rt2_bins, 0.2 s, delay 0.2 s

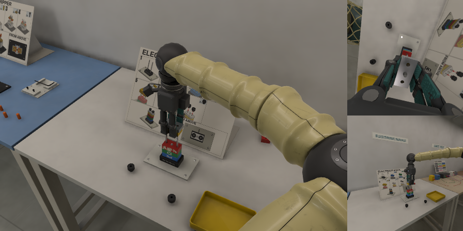R 737 -2 164, 0 0 -100, 100 8 0, 31. Base. Camera 200 -351 744, 65 41 -64, 54 -84 1

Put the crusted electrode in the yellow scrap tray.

0 126 128 129 128 128 128 255 128 128 128
